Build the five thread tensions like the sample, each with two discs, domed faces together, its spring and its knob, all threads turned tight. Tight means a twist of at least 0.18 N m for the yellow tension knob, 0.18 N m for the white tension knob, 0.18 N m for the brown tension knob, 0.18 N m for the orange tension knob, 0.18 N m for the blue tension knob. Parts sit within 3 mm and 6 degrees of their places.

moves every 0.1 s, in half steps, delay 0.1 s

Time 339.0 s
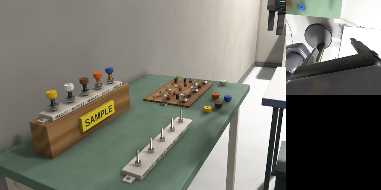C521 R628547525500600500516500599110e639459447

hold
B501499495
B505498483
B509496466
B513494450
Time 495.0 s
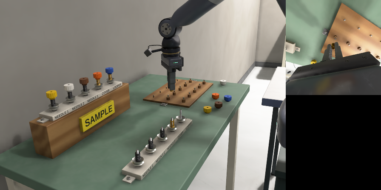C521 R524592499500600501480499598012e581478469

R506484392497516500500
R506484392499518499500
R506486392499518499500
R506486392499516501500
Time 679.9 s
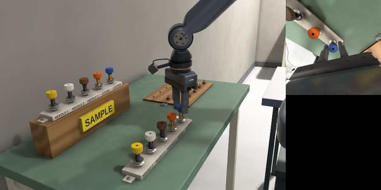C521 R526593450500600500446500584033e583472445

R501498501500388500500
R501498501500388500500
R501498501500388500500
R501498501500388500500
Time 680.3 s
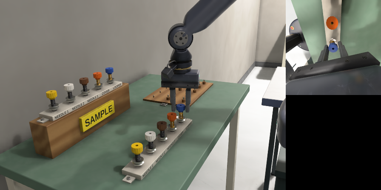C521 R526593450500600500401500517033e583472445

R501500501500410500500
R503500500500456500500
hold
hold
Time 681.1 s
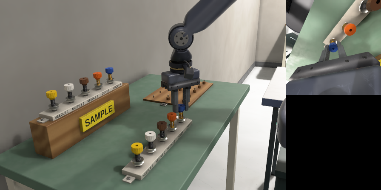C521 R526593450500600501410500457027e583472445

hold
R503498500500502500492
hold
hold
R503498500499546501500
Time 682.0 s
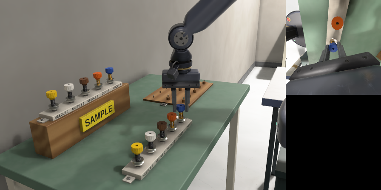C521 R526593450500600501402500520026e583472445

R500498500499612501500
R500498500499612501500
R500498500499614501500
R500498500499614501500
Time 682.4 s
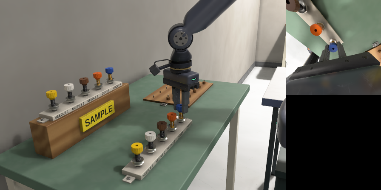C521 R527593450501600500449500586026e583472445

R499498501500612503500
R499498501500612503500
R499498501500612503500
R499498501500612503500
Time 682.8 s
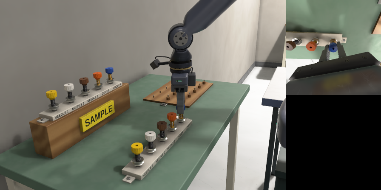C521 R527593450501600500530500595026e583472445

R500498503500614503500
R500498503499612501500
R500498503500614500500
R500498503501612501500
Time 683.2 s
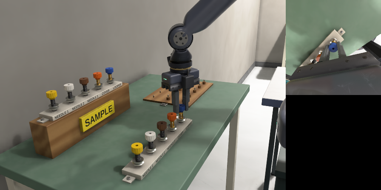C521 R526593450501600500591500542026e583472445

R500498503500614503500
R500498503500612500500
R500498503500614500500
R502498504501614501500
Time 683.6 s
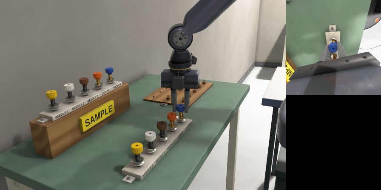C521 R526593450501600500592499460026e583472445

R502498504501614501500
R503498503501614501500
R503498503501604501500
R503498503501566501500
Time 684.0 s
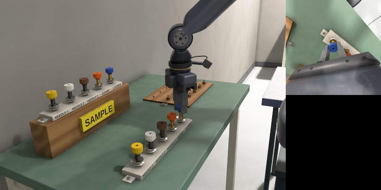C521 R526594450500600500532500405026e583472445

hold
hold
hold
R503498503500500500510
R503498503500500500507
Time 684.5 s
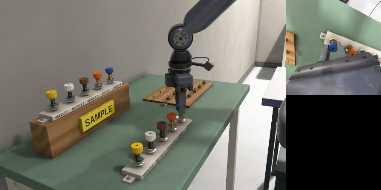C521 R526594450500600500513500401026e583472445

hold
hold
R501500499501474501500
R501500499501430501500
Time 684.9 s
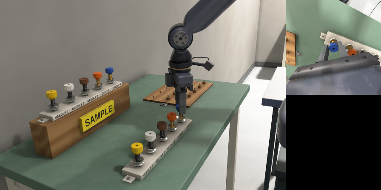C521 R526593450500600500513500401033e583472446

R501498501500398500500
R501498501500388500500
R501498501500388500500
R503500500500388500500
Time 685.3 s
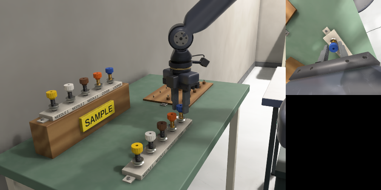C521 R526593450500600500570500429033e583472445

R501500501500386500500
R501500501500386500500
R501498501500388500500
R503498500500388500500
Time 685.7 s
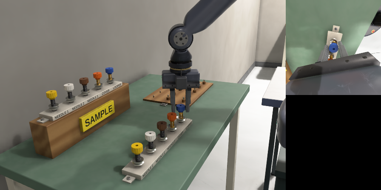C521 R526594450500600500600500505033e583472445

R503498500500388500500
R503498500501388499500
R501498501500388500500
R501500501500388500500
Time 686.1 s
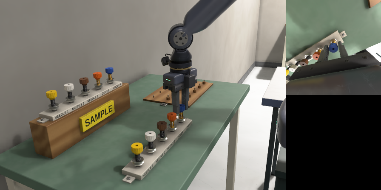C521 R526593450500600500564500577033e583472445

R501500501501388501500
R503500500500388500500
R503498500500386500500
R501498501500386500500
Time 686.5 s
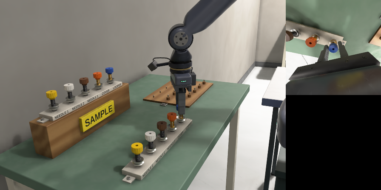C521 R526594450500600500486500599033e583472445

R501498501500388500500
R501498501500390500500
R501498501501388501500
R501500501501388501500
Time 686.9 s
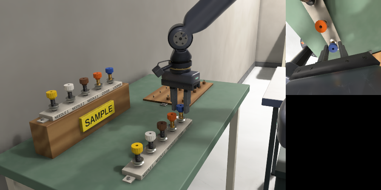C521 R526593450500600500417501555033e583472445

R503500500500388500500
R503498500500388500500
R501498501500412500500
R501498501500456500500
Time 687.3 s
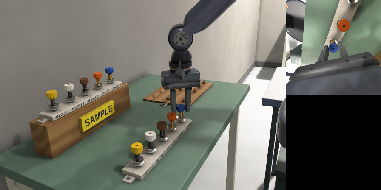C521 R526594450500600500403500476033e583472445

hold
hold
R501500501500500500486
hold
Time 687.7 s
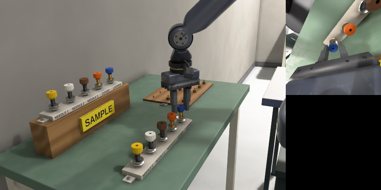C521 R526593450500600500410500457033e583472445

hold
hold
hold
R503498500501502501492
hold
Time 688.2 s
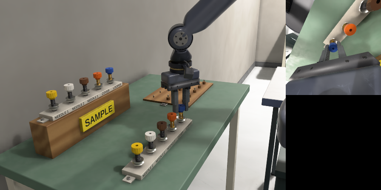C521 R526594450500600500410500457026e583472445

R503498500500500500500
hold
hold
R503498500500546500500
R503498500500592500500
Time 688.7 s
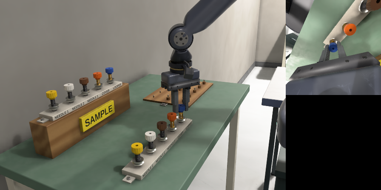C521 R526594450500600500408500461026e583472445

R503498500499612501500
R500498500499614501500
R500498500499612501500
R500498500499612501500
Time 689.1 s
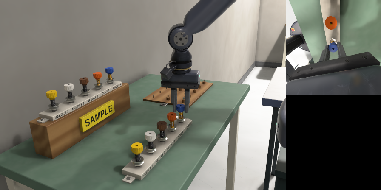C521 R526594450500600500409500541026e583472445

R500498500499612501500
R500498500499614501500
R500498500499614501500
R499498501499612501500
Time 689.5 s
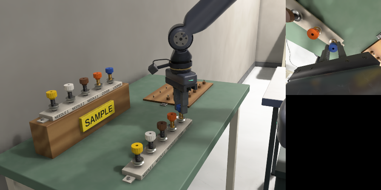C521 R527594450501600500469500595026e583472445

R499498501500612503500
R499498501500614503500
R499498501499614501500
R500498503499612501500
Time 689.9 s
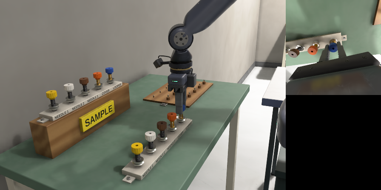C521 R527594450501600500550500587026e583472445

R500498503499612501500
R500498503500612500500
R500498503501612501500
R500498503500614503500
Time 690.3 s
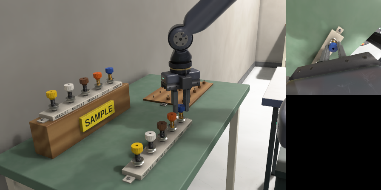C521 R526594450501600500598499522026e583472445

R500498503500612503500
R502498504500612500500
R502498504500614500500
R502498504500612500500
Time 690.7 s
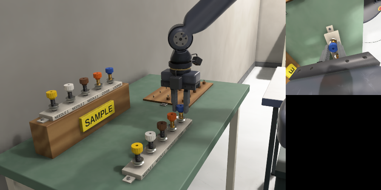C521 R526594450500600500581500442026e583472445

R503498503500612500500
R503498503501604501500
R503498503501566501500
R503498503500526500500
